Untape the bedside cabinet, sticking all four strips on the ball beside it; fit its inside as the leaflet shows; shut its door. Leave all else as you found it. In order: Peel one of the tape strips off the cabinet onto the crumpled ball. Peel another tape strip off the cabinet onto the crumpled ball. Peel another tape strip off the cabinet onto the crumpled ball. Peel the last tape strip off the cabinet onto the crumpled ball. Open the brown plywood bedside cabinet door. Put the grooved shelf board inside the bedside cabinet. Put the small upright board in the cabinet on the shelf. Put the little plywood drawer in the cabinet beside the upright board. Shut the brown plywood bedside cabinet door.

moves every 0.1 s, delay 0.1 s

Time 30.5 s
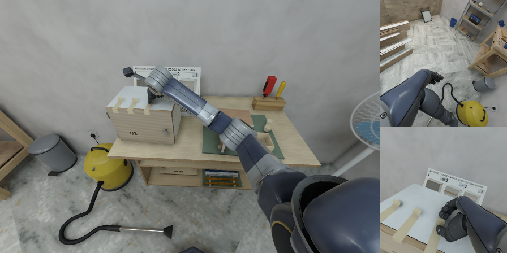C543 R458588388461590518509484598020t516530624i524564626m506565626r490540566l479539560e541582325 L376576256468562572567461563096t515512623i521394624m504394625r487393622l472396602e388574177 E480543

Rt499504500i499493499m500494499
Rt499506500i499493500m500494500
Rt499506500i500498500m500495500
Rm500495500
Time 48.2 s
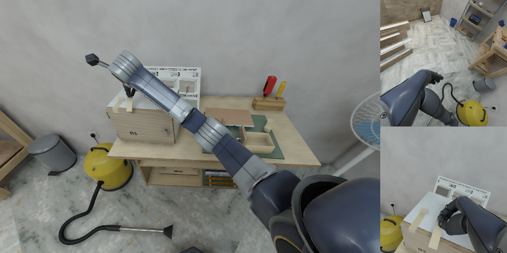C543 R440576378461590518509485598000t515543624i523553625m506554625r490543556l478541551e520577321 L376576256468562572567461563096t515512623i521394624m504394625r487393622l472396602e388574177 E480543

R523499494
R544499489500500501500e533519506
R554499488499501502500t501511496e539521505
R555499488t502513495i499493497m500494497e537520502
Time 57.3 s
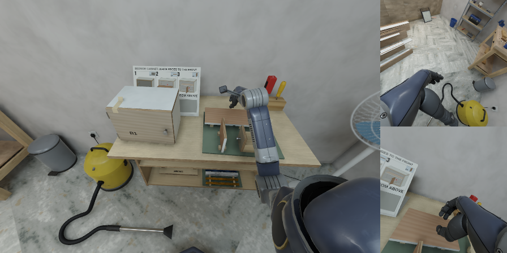C543 R551596393486591540530465589021t515529624i524566625m506565625r490540566l478539559e570616299 L376575257468562572567461563096t515512623i521394624m504394625r487393622l472396602e388574177 E480543

R450484493497494505500
R450484493497494505500
R450485493496494506500e484485518
R450485494496494506500e483483518
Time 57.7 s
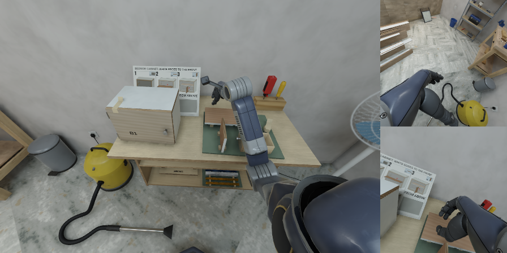C543 R526589390475591533523473593022t515528624i524566625m506565625r490540566l478539559e562609309 L376575256468562572567461563096t515512623i521394624m504394625r487393622l472396602e388573177 E480543

R450485494497494505500
R450485494497494505500
R450487495497495505500
R449489496498496504500
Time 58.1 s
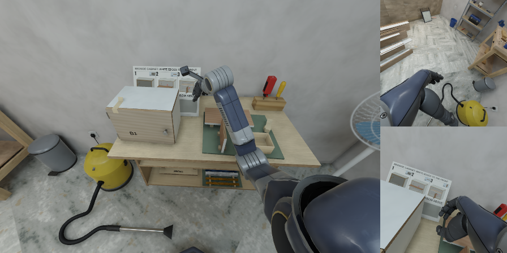C543 R506584388466591526517479596022t515528624i524566625m506565625r490540566l478539559e554604314 L376576256468562572567461563096t515512623i521394624m504394625r487393622l472396602e388574177 E480543

R448492498499497502500
R447495500499498501500e473483509
R447497502499498501500
R448498502
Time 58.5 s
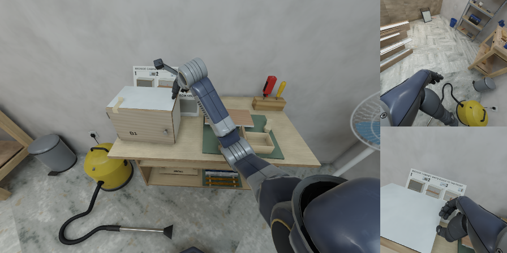C543 R480580387462590521513483598022t515528624i524566625m506565625r490540566l478539559e539595319 L376576256468562572567461563096t515512623i521394624m504394625r487393622l472396602e388574177 E480543

R447498502500499500500
R447498502
R448498502500499501500
R448498502500499501500
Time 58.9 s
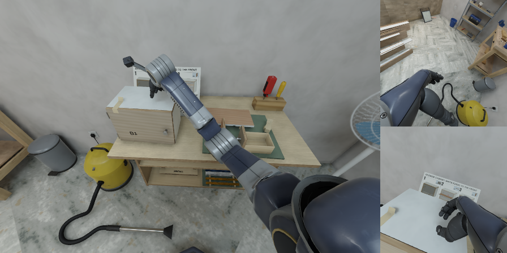C543 R456580388462590520512484598022t515528624i524566625m506565625r490540566l478539559e524586320 L376576256468562572567461563096t515512623i521394624m504394625r487393622l472396602e388574177 E480543

R448498502
R448498502500499500500
R451498502
R457498501
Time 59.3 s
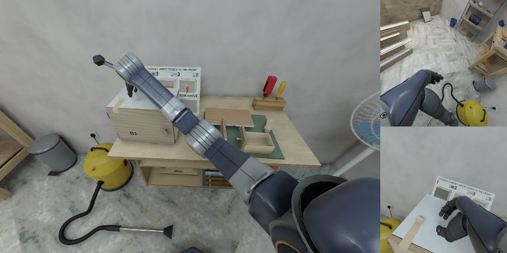C543 R432579390462591518510485598022t515528624i524566625m506565625r490540566l478539559e507572315 L376576256468562572567461563096t515512623i521394624m504394625r487393622l472396602e388574177 E480543

R472498501
R488498500
R498499500
R501500500500499501500
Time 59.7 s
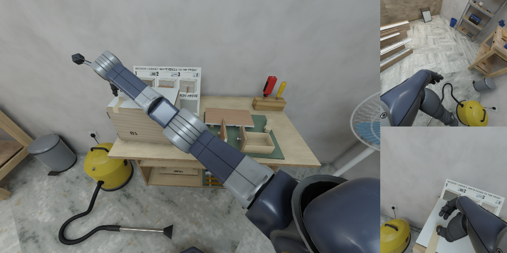C543 R422579390461590518510484598022t515528624i524566625m506565625r490540566l478539559e501563311 L376576256468562572567461563096t515512623i521394624m504394625r487393622l472396602e389574177 E480543

hold
hold
R502499499
hold
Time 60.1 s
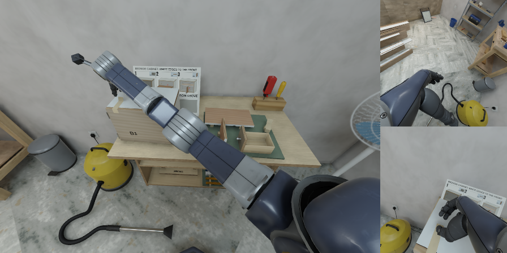C543 R421579390461590518509485598022t515528624i524566625m506565625r490540566l478539559e500564311 L376576256468562572567461563096t515512623i521394624m504394625r487393622l472396602e388574177 E480543

R503499499
R504499499
R504499499
hold
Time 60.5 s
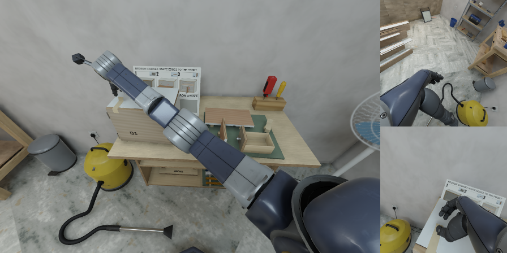C543 R422579390461590518509484598022t515528624i524566625m506565625r490540566l478539559e501564311 L376576256468562572567461563096t515512623i521394624m504394625r487393622l472396602e388574177 E480543

hold
R503511500
R504522501
R504524502
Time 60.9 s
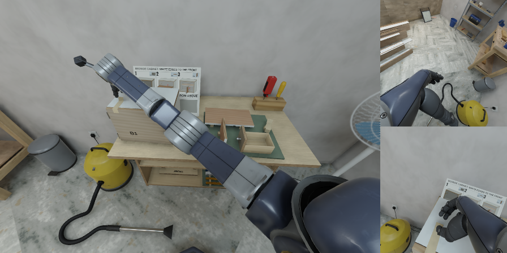C543 R422583390461590518509485598022t515528624i524566625m506565625r490540566l478539559e501566312 L376576256468562572567461563096t515512623i521394624m504394625r487393622l472396602e389574177 E480543

R503517501
R503509500
R502503499
hold
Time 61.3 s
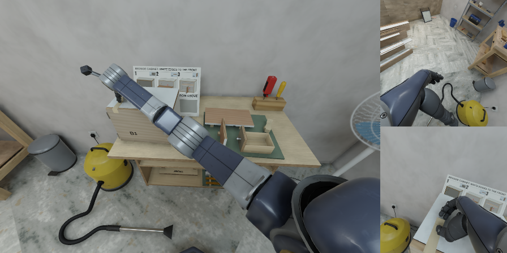C543 R423588391460590518509484598021t516529624i524566625m506565625r490540566l478539559e503571312 L376576256468562572567461563096t515512623i521394624m504394625r487393622l472396602e388574177 E480543

Rt499503500i500496500m500496500
Rt499504500i500495500m500495500
Ri500495500m500495500
Rt499504500i500495500m500495500
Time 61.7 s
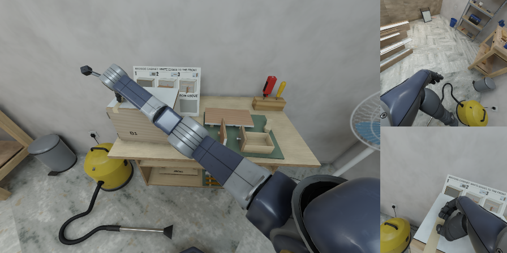C543 R423588391460590518509484598015t516532624i524562625m506562625r490540566l478539559e503571312 L376576257468562572567461563096t515512623i521394624m504394625r487393622l472396602e388574177 E480543

Rt499503500i500495500m500495500
Rt499503500i500495500m500495500
Rt498504500i500499500m500494500
Rt499504500
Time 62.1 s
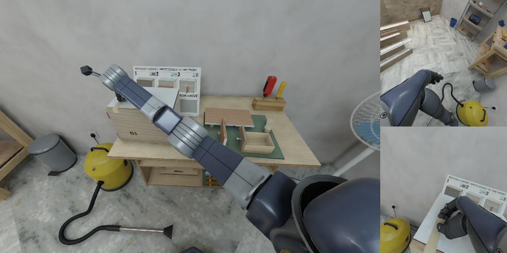C543 R423588391460590518509484598006t516536624i524557626m507556626r490540566l478539559e503571312 L376576256468562572567461563096t515512623i521394624m504394625r487393622l472396602e388574177 E480543

Rt499504500m500494499
Rt500504500m500495499
R501502497t500504500
R501498494t500501499i499498499m499498499
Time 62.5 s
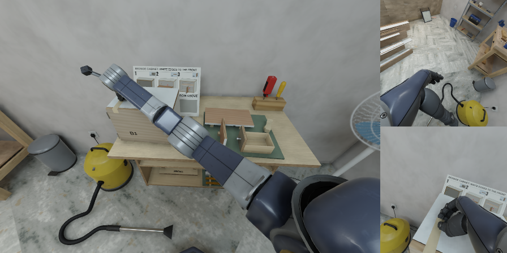C543 R423588391461590518509484598001t515539624i524558626m507553626r490540566l478539559e503571312 L376576256468562572567461563096t515512623i521394624m504394625r487393622l472396602e388574177 E480543

R500494490t500506497i499495498m499495497r500500499
R500491488t501511495i498492497m499492495r500500497l501500497e502499502
R500490487t501514494i498491497m499490495
R501491488i499493498m499489495r500500497
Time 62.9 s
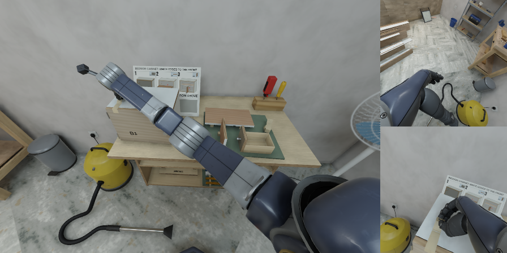C543 R422586388461590518509484598000t515543623i523555624m507554626r490540564l479539558e504572312 L376576256468562572567461563096t515512623i521394624m504394625r487393622l472396602e389574177 E480543

R501491489i499495498r500500497l501501498
R501488490i500497499m499487494l501501498
R501485490t501509497i500498499m499494497r500500497l500500498
R502482488r500500497l500500498
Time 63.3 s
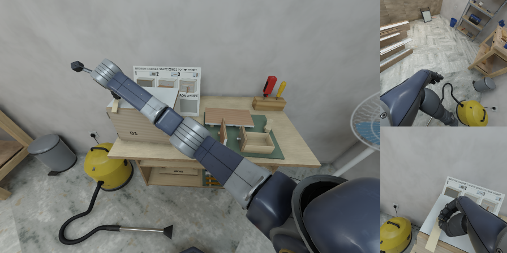C543 R422582384461590518509484598000t515543623i523555625m507552625r490540561l479540555e504572313 L376576256468562572567461563096t515512623i521394624m504394625r487393622l472396602e389574177 E480543

R503481486i499497499l500500498
R504487490r500501497l500501498
hold
R502499499
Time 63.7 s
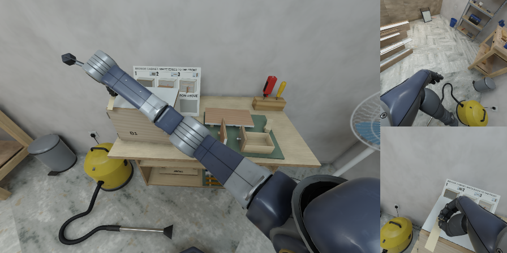C543 R423576380461590518509484598000t516543623i523555625m506552626r490541557l479541552e504571313 L376576256468562572567461563096t515512623i521394624m504394625r487393622l472396602e388574177 E480543

Rr500501499l500501499
hold
hold
R524500495t500508497r499501499 Lt500492501i500508501m500508500r500509500l500506503
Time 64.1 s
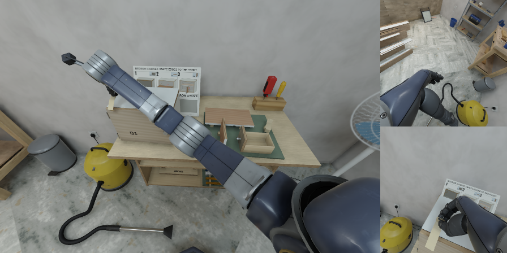C543 R423576380461590518509484598000t516543623i523555625m506552626r490542557l478542551e504571313 L376576256468562572567461563096t515512623i521394624m504394625r487393622l472396602e388574177 E480543

R546501491500500501500 Lt500489501i500512501m500512500r500512500l500509505
R557502491499500502500t500509497i499495499r499502499 Lt500488501i500513501m500512500r500512500
R557501491499500502500t501511496i499495498m499493496 Lt500488500i500511500m500512500r500512500l501506503
R556501490t501513495i499494498m499492496r500501500e536526506 Lt500488500i500512500m500512500r500512500l501508503
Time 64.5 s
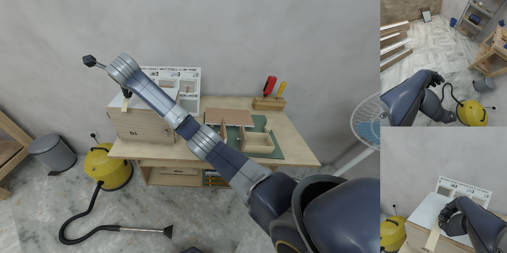C543 R443576376458589518510485598000t515543623i523555625m506552626r489543556l478542551e518586317 L376576256469562572567461563076t515499624i521409626m504407625r488407622l472405607e388574177 E480543

R554501489499500501500e535523504 Lt500487500i500511500m500512500r500512500l501510502
R554501489t501514495i499494498e533522501 Lt500487500i500511500m500512500r500512500l500511501
R555501490499500501500e532521498 Lt500489500i500511500m500512500r500512500l500512500
R556501490499500501500e532520496 Lt500492500i500505500m500505500r500505500l500510500
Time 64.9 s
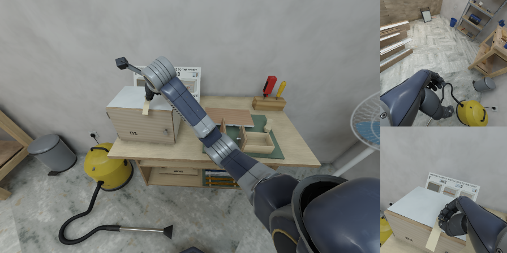C543 R466577372457588518510486598000t515543623i523555625m506552626r490543556l478542551e533596318 L376576256469562572567461563046t515484624i521423626m504423625r488423622l473418609e388574177 E480543

R556502491499500501500e531518495 Lt500498500i500505500m500505500r500505500l500506500
R555503492498500501500 Lt500498500r500502500l500503500
R555503493498501501500 Li500503500m500502500
R555505496498501501500 Lt500491498i500506499m500503499
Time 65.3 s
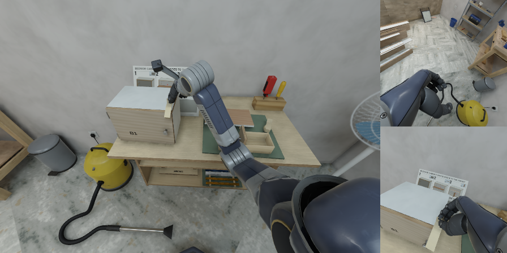C543 R487577369455588517511487599000t515543623i523555625m506552626r490543556l478542551e543602316 L376576256469562572567461563038t515480624i521427626m504427625r488427622l473424609e388574177 E480543

R554508499498502500500 Lt500499500i500500499m500501500
R553510502497503500500t500510496i499494498m500493496 Li500499500
R552511505497504500500t500508497i499495498m500494497e525509489 L502500502500502500500
R552513506497504499500 L504501518501511500500
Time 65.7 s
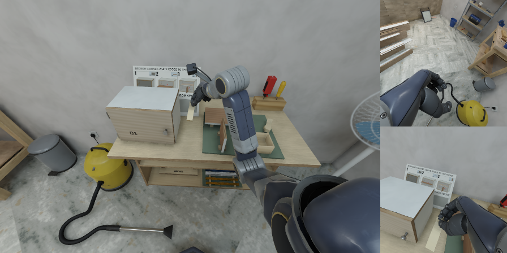C543 R512582369455588515516491598000t515543623i523555625m506552626r490543556l478542551e556609310 L376576257469562572568461563035t515478624i521428625m504428625r488427622l473425609e388574177 E480543

R552513507497504499500 L507503536502521500500
R552513507496505500500 L509504544502526501500e495513514
R552513507496505500500 L510504544502526501500e495512514
R552513507497504499500 L512503543503526502500e496513515
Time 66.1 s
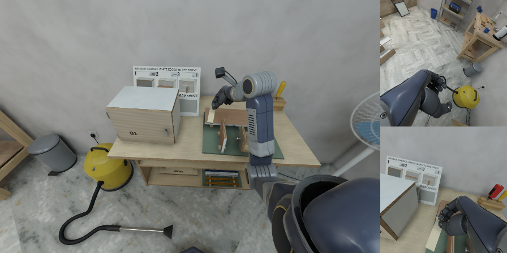C543 R535588372457589513522496597000t515543623i523555625m506552626r490543556l478542551e565612305 L380577275496560580585460535036t515479624i521428625m504428625r488427622l473425609e386579183 E480543

R552513507497504499500 L513502543504526503500e496515516
R552513507497505500500t500510495 L514501542505526505500e497516517
R552513507497505500500t500512495i499494498m500492496 L515502542506525506500e498516517
R552513507497504499500t500514494 L517502541507525507500e500516519
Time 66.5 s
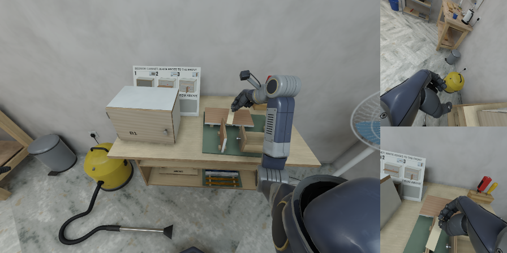C543 R557594376458590512529501596000t515543623i523555625m506552626r490543556l478542551e572612301 L387578294523556580594465497036t515479624i521428625m504428625r488427622l473425609e384585190 E480543

R552513507497504499500t500513495 L518501540508524508500e500516519
R551513506497505500500 L519502539509523509500e501516519
R551513506497505500500 L521503539509523510500e500514520
R552513507497505499500 L522504538510522512500e501515520
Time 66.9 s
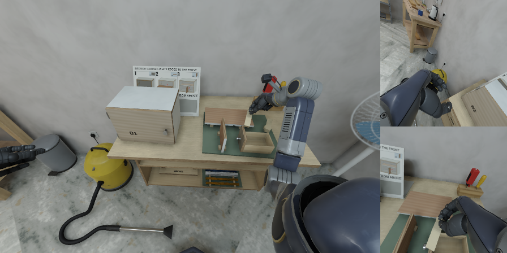C543 R580600379458590510535506594000t515543623i523555625m507552626r490543556l478542551e579610300 L396580311544551574590479461036t515479624i521428625m504428625r488427622l473425609e384591198 E480543

R552512507498504499500 L523504537512520513500e503515520
R551512506498504500500 L524506536513519513500e504515520
R551513506497505500500 L525508535513518514500e504514520
R550513508497505499500 L527510533514516515500e505514521
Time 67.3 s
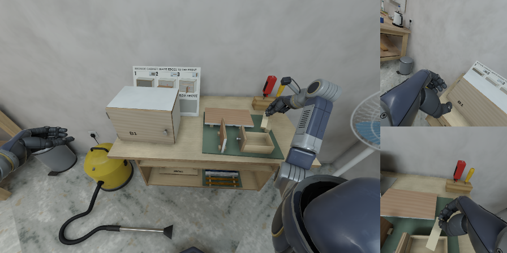C543 R602606382459591508540510591000t515543623i523555625m507552626r490543556l478542551e586605300 L406582327555549568575506434036t515479624i521428625m504428625r488427622l473425609e385597207 E480543

R547512510497504499500 L529511532515514516500e506513521
R539512516497502501500 L529512530515512516500e505512520
R529511520498500502500 L526512525514510515500
R516507515 L517509516510507510500
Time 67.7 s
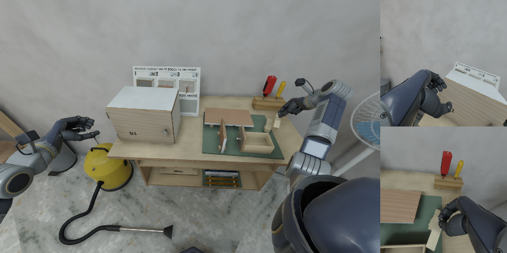C543 R619612389457590505542515589000t515543623i523555625m507552626r490543556l478542551e592594304 L419587341557548567557536426036t515479624i521428625m504428625r488427622l473425609e387602215 E480543

R506502507500500500500 L508504507505503505500
R500499502t500511496i500495498 L502500500502501501500
Rt499508497i500496499m499494497
hold
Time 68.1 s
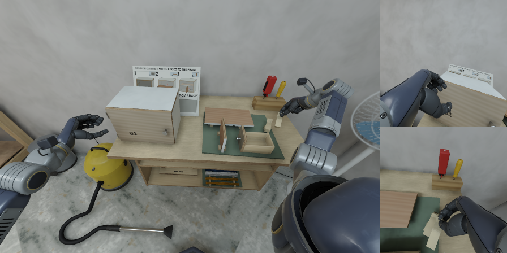C543 R621613391457590505542516589000t515543623i524555625m507552626r490543556l478542551e593591305 L421588343557547567553542426036t515479624i521428625m504428625r488427622l473425609e387602217 E480543

hold
hold
hold
R499498498
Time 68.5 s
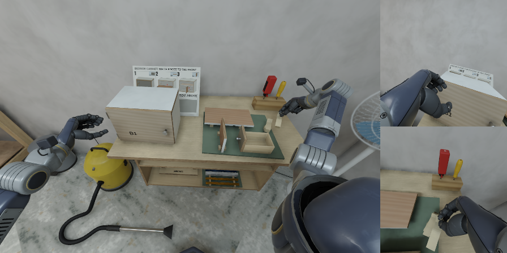C543 R621613391457590505542515589000t515542623i524555625m507552626r490543556l478542551e593591305 L421588343557547567553542426036t515479624i521428625m504428625r488427622l473425609e387602217 E480543

R497498498 L499499498
hold
hold
hold
